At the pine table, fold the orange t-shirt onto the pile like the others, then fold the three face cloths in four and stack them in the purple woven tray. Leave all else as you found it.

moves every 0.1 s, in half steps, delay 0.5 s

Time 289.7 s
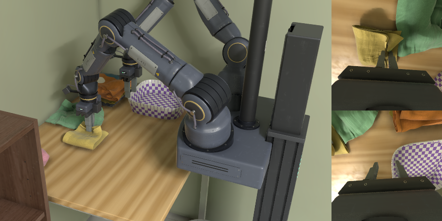C527 R467684637500600499534500594049e519567646 L432703595499600500534500594010e467588552

R499498496
L502500498498500500500
hold
L502498500
hold
L500498500502500500516
L500496498
L502494498502500498530
L501494496
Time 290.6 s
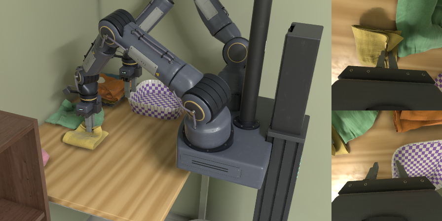C527 R467684637500600500534500594049e519567645 L432703595499600499534501594010e467588553

L499496496500500500537
L499498496
hold
hold
L502498498500500500495
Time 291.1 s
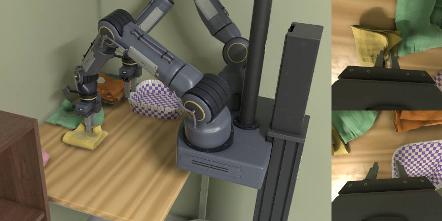C527 R467684637500600500534500594049e519567645 L432703595500600500534500594017e467588552

L504498501
L505498507500500500490
L508500515
L509500521500500500496
L511500525
L511500525500500500495
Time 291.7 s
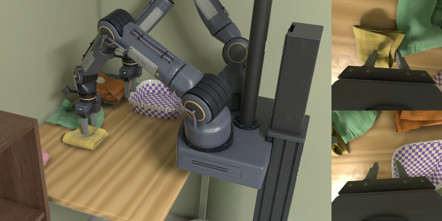C527 R467684637500600500534500594049e519567645 L432702594500600500534500594054e466588551

L511500525
L511500523502500502495
L508500517
L505498509500500500500
L504490503
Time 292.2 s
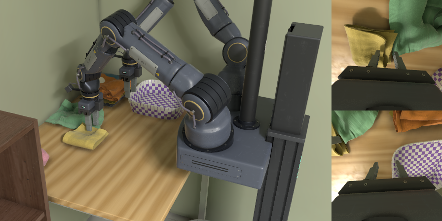C527 R467684637500600500534500594049e519567645 L434703599501600500534500594035e468589554

L504480499
L501468496
L501462496
L501466496
L503476496
